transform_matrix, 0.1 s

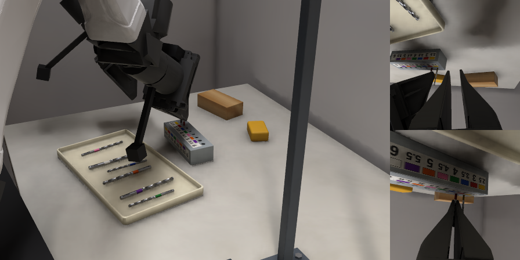R 482 56 48, 71 40 -58, -49 87 1, 2. L 421 141 75, 54 -32 -78, 29 94 -18, 13. Camera 84 -642 417, 46 77 -44, 86 -52 0
right matrix: -0.507 -0.488 0.711 0.482 -0.277 0.873 0.401 0.056 -0.816 0.007 -0.578 0.048; gripper: 0.002
left matrix: -0.789 0.294 0.539 0.421 0.131 0.938 -0.320 0.141 -0.600 -0.181 -0.779 0.075; gripper: 0.013

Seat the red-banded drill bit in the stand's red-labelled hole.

right gripper: 0.017
